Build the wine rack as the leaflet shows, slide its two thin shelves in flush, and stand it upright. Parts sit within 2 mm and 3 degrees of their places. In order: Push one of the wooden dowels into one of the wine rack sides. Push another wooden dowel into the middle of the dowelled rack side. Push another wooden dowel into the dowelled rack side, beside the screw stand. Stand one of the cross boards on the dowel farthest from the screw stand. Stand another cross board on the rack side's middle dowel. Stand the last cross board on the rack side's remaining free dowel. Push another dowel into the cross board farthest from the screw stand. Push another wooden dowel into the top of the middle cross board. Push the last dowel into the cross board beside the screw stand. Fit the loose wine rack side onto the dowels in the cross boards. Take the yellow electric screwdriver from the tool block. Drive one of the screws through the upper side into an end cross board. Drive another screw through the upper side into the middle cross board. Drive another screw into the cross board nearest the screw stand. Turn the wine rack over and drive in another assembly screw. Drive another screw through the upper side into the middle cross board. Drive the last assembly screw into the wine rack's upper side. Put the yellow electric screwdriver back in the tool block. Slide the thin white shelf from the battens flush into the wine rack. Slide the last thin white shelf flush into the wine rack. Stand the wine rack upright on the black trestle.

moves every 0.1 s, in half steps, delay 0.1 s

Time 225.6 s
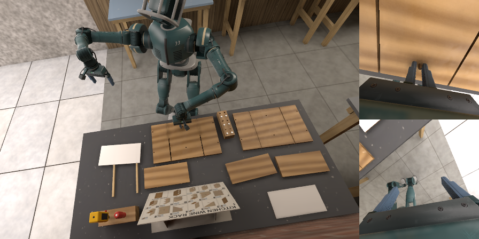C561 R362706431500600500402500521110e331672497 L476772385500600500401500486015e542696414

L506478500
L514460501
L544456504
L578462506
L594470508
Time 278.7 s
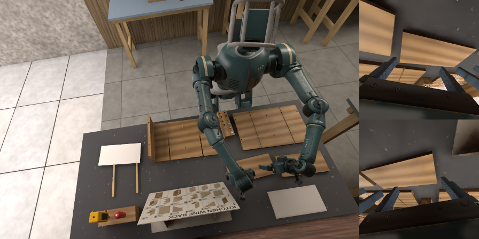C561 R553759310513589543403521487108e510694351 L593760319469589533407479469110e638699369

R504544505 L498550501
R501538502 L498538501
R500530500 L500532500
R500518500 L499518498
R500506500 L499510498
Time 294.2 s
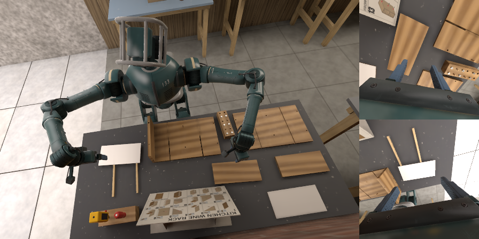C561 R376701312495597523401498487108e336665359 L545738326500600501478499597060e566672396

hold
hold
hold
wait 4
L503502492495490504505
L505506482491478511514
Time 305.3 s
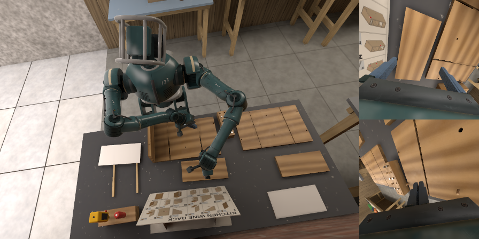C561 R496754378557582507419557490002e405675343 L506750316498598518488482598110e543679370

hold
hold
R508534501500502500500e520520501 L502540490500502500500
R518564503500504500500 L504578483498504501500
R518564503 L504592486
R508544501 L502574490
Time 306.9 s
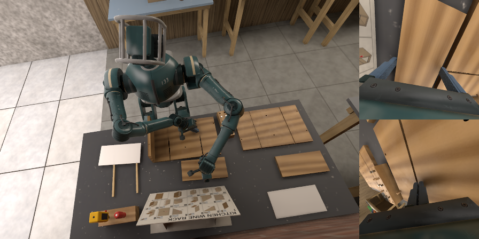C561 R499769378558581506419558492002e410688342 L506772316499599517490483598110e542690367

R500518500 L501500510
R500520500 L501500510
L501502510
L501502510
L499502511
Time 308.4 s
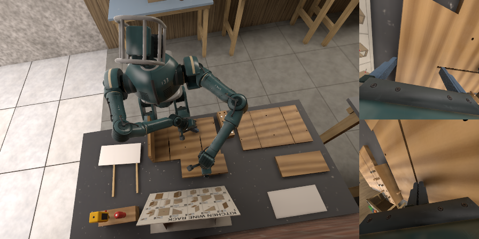C561 R499769378558581506419558492002e409688342 L506766320499599514490485598110e546686371

L498456528e509468513
L499456535e513470518
L497458540e517480520
R502520499 L497464545e518482521
L498468549
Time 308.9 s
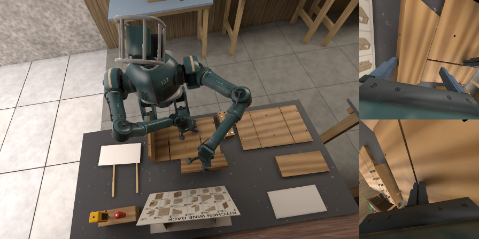C561 R499769378558581506419558492002e409688342 L505754326499599514490486598110e549679375

L498476552
L498482555
L498490558
L498496555
L498500549
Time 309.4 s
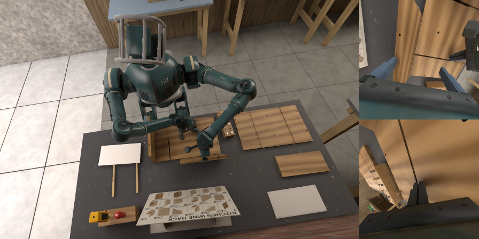C561 R499769379558581506419558492002e409688342 L504746338498599514490486599110e555675382

L500504543
L502506533
R502516499 L503508521
R502500499 L503504513
R502476499 L504498505504500499493
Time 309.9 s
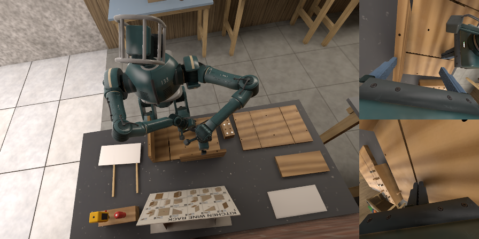C561 R499769379558581506419558492002e409688342 L503744346498599514490485598110e559674387

R493440498e490444504 L505488496502500499500
R480416499e473422502 L502480487499500498485
R460416497e452424500 L501482477494500500500
R444428496e438438499 L502490472490500498485
R434434494e423438501 L502494469489500499500
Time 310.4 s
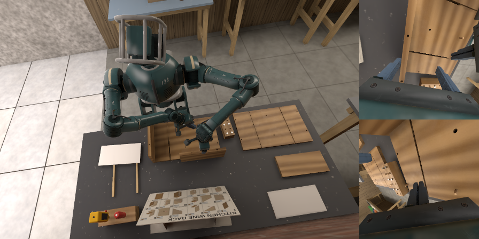C561 R493753378557582505418557492002e404675342 L504741343499599513491487599086e558673387

R434432494e422440508 L502492469489500499485
R435432496e418442513 L503492470489500499500
R438436496e417448517 L503494470487500498490
R446446496502500499500e426460519 L502496475489500499500
R460460497 L501496480492500499500
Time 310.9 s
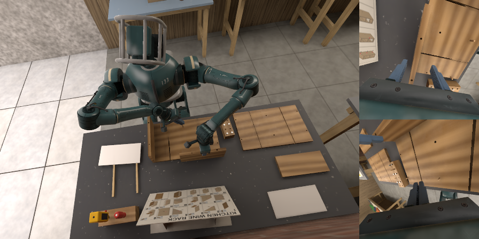C561 R477737376557582505418557492002e384660345 L505739336500600503491497600060e557672386

R477478499
hold
hold
hold
hold
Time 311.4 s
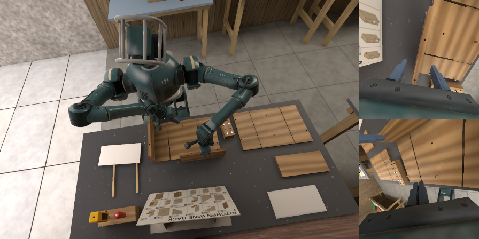C561 R472732376557582505419557492002e376656347 L505739333500600499491501600060e557672386

L515518502500500500492
L532538504500500500479e515512514
L552558505
L558568505500498500488
L556574507
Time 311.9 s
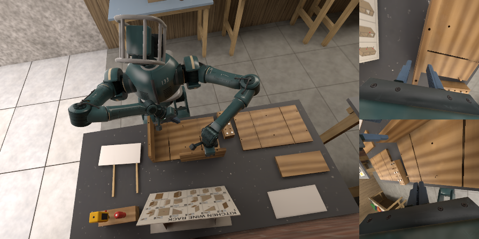C561 R472732376557582505419557492002e376656347 L512747334500600500491500600037e560674389

L548570503
L540566503
L531558502
L518546503
L508532501
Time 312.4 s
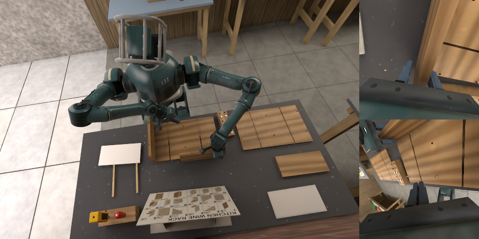C561 R472732376557582505419557492002e376656347 L523764335500600500490500600037e564683392

L502518499
L499512498
L497508500
L498506501
L498508501
hold
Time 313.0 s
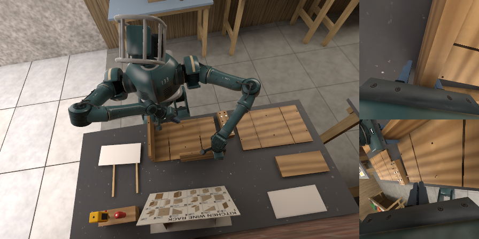C561 R472732376557582505419557492002e376656347 L523768335500600499490501599037e564685392

hold
L498508501500500500464
hold
hold
hold
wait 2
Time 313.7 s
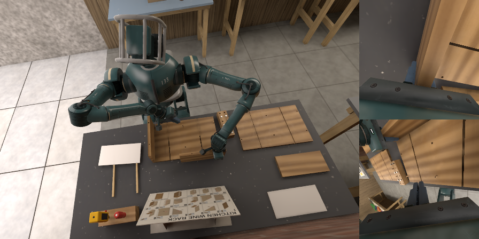C561 R472732376557582505419557492002e376656347 L523768335500600499490501600016e564685392

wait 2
L500482500e500486503
R497500497500500500507 L500456500
R484496490 L499418498
R466494482500500500514 L498394501
R450490470 L498382501
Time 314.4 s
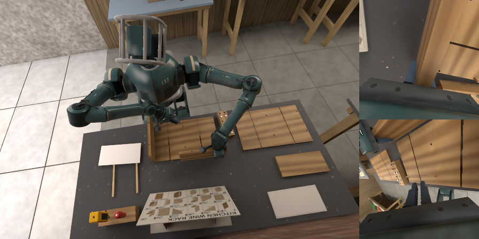C561 R470731374557582505419557492013e374657347 L524757335501600499490501599016e564681394

R434490462502498499512 L495386504e499460517
R429488459 L484398509501490502500e495458512
R429488459500500497513 L469410514501478502500
R430488460 L459440517501470502500
R429488459500500500513 L452468521501464502500
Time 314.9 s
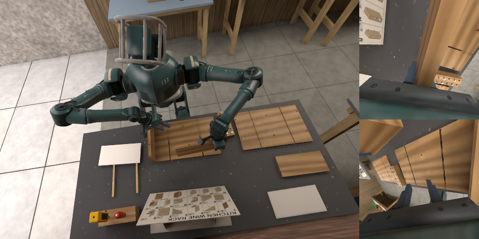C561 R453728364559581506420559492041e351662352 L519731337501600500480501598016e564672398

R429488459500498500500 L442488527498458501500
R429488459499498498512e425534548 L433494530498452501500
R430488460e434530550 L427498532500446503500
R431488457500500500512e442530549 L423498533500444503500
R431488457502500499500e447532549 L423500533500442503500
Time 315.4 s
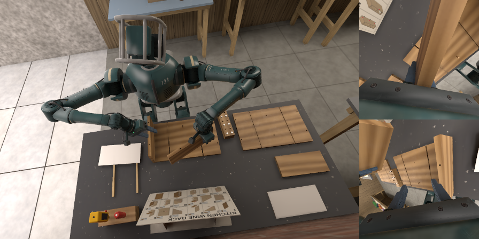C561 R435725353559580506420559491066e330672363 L503729344501600500441501581016e560666394

R429488459502500499512 L423498533500442503500
R429490459 L423500533500442503500
R429488459499500498512 L423498533498442501500
R429488459 L423498533498442501500e448460471
R429488459499498498513 L421498535497442503500e442456474
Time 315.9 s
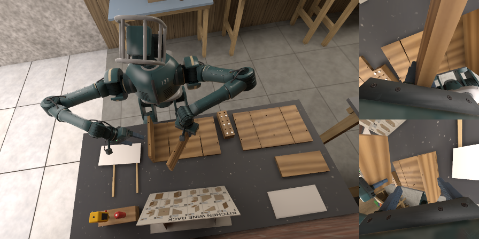C561 R416722342561579506421561492093e318680375 L483729353501600500409501541016e550659385

R431488457 L421500535497442503500
R432490459500500500508 L426500533498444501500
R443492465 L437498528498452501500
R458492476 L452498521498464501500
R478494487500500500500 L475498511498480501500
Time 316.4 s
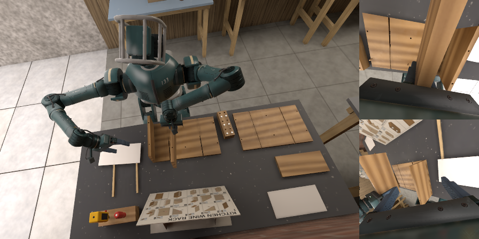C561 R400719332561579507422561491110e314684382 L464729361500600500400500494016e534649379

R493498495 L491498502
hold
hold
B499501500
R500500500 L500498500496500498500 B493505500
B482513500
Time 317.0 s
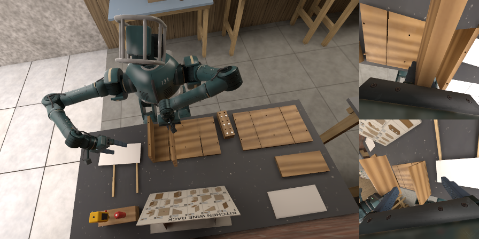C561 R398719331561579507422562491110e314684383 L462729362500600501401500489016e531648378

B470521500
B462527500
B460528501
B464525501
B474519500
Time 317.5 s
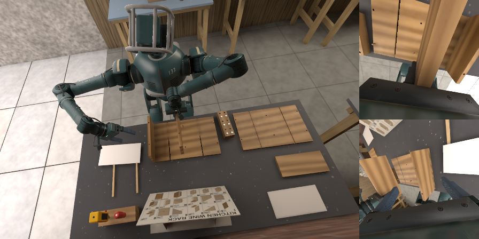C561 R408718350561579507422561491110e322684399 L472729381500600499401500488016e539647394

B487509500
L499498496
hold
hold
hold
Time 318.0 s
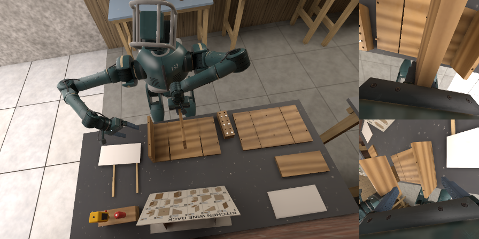C561 R410719354561579507422561491110e326684407 L475729386500600500401500488016e543647402

hold
hold
R538510504 L500536497
R577518509 L502572496500500500500
R598524512 L503590497
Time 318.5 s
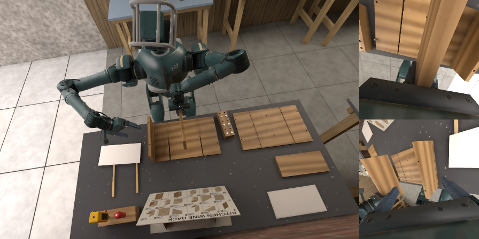C561 R415720356561579507422561491110e327684405 L475734386500600500401500489016e543648401

R597524511 L500586497
R596522512e548476439 L498584501
R589522510 L500576500
R556512507 L502548499
hold
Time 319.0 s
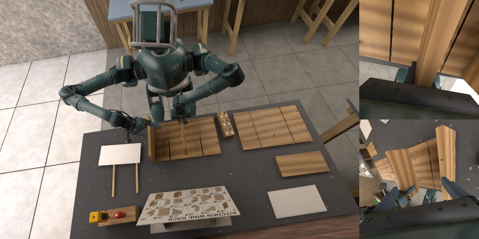C561 R438725358561579507422561491110e337678390 L475754386500600501401500489016e538658391

R501500502
R498500501
hold
L500498500
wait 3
L502502496
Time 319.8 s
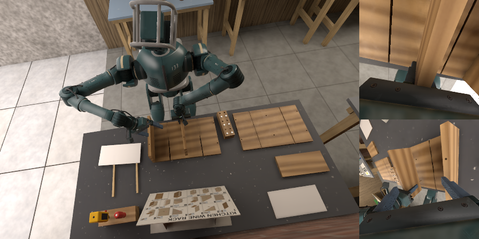C561 R440726359561579507422562491110e339678388 L475756386500600501401500489016e537659391

L503506492497502500500
L502506493
L499504496
L499504498
L502506499
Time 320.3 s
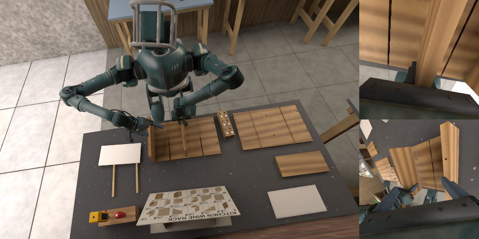C561 R440726359561579507422562491110e339678388 L475758385500600500401500490016e537660390

L502506499
L500504500
hold
hold
L500500500
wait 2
L500504500
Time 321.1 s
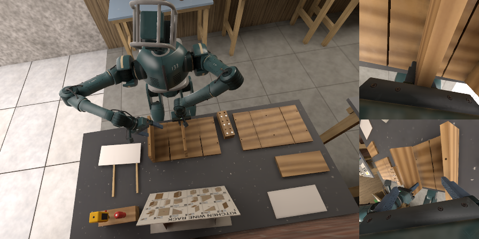C561 R440726359561579507422562491110e339678388 L475759385500600500401500490016e537661389

L499510498
L499516498e491506492
L499520498e489508491
L499524498e489510491
L499528498e489514491
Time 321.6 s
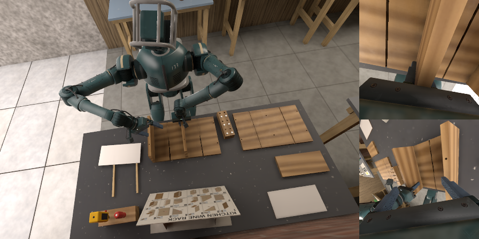C561 R440726359561579507422562491110e339678388 L475762385500600500401500490016e536662388

L499532498e488516489
L499532498e488516489
L499538498e488522486
L499542498e485522486
Le482520486
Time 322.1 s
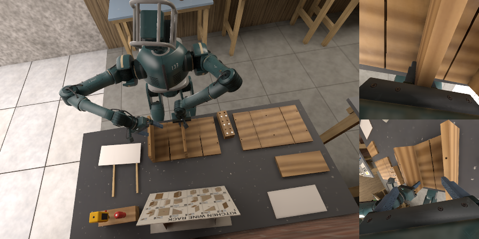C561 R440726359561579507422562491110e339678388 L475763385500600500401500490016e535663388

hold
R499502496 L500500497
hold
hold
hold
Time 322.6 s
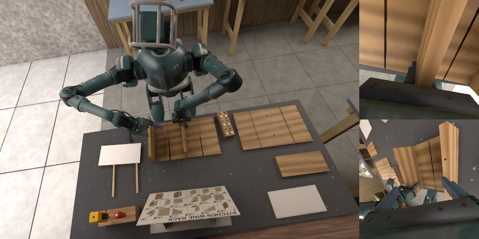C561 R440726359561579507422562491110e339678388 L475763385500600500401500490016e535663388

hold
L497502497
L497504497
L497506497
L499508496
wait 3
L499502498
L499500498500500500514
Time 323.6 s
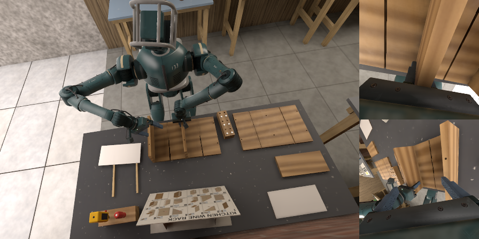C561 R440726359561579507422562491110e339678388 L475763385500600500401500490016e535663388

L499498498
hold
hold
L502500499500500500506
L502496499
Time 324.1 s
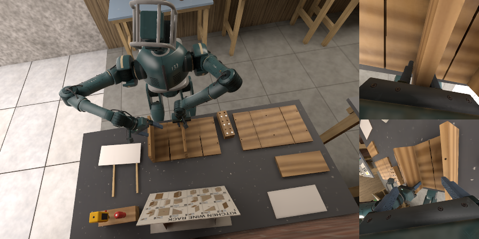C561 R440726359561579507422562491110e339678388 L475763385500600500400500490034e535663388

L500488500500500500505
L500454500
L500418500500500500503
L501400489
L503404476
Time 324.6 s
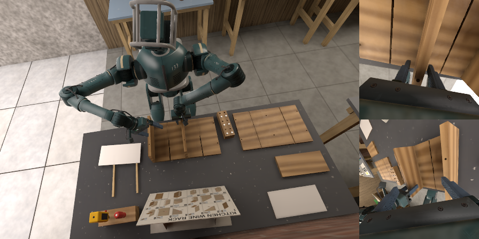C561 R440726359561579507422562491110e339678388 L475751384500600500400500490044e538658391

L505418451
L506436437503500500500
L504464454
L503488482
hold
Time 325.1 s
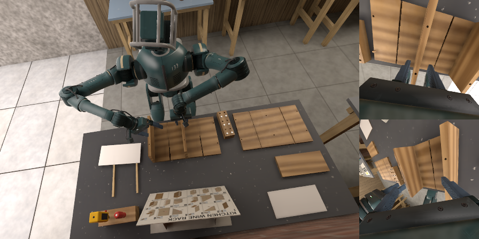C561 R440726359561579507422562491110e339678388 L477735373500600501401500490044e543654396

hold
hold
B500501500
B501503500
L500500500 B501506500
B502509500
